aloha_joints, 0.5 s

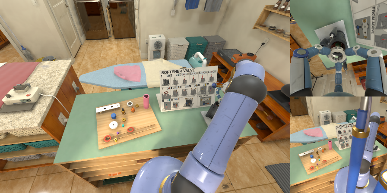R joints 45 46 2 64 -2 70 5, 477 -407 162, -1 0 -100, 67 -74 0, 38, tips 0 -30 132, 22 13 132, -22 12 132. Torso joints 573. Base. Camera 20 140 749, 69 -9 -72, -13 -99 0
[0.789, 0.803, 0.037, 1.121, -0.037, 1.221, 0.079, 0.27, 0.000, -0.030, 0.132, 0.022, 0.013, 0.132, -0.022, 0.012, 0.132, 0.573, 0.000, 0.000, 0.000]

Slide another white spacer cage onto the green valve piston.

[0.776, 0.844, 0.027, 1.138, -0.047, 1.171, 0.091, 0.16, 0.000, -0.028, 0.131, 0.019, 0.011, 0.131, -0.019, 0.011, 0.130, 0.573, 0.000, 0.000, 0.000]
